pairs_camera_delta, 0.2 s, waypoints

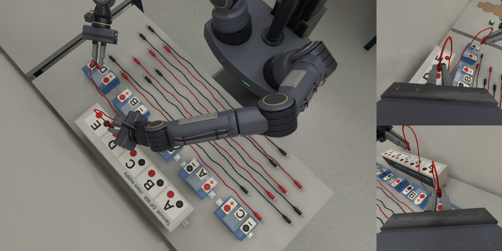R -324 -226 1069, -17 96 24, -98 -18 5, 11. L -240 6 959, -73 -10 68, 38 -89 27, 11. Base. Camera 1131, 0 -29 -96

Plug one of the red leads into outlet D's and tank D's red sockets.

R: position x=+3 y=+10 z=+33 rotation rx=-1.1 ry=+0.4 rz=+0.4 grip=-11 | L: position x=-6 y=+2 z=+24 rotation rx=+1.0 ry=-1.5 rz=-0.1 grip=-11 | base forward=+0 left=+0 turn_left=+0.0
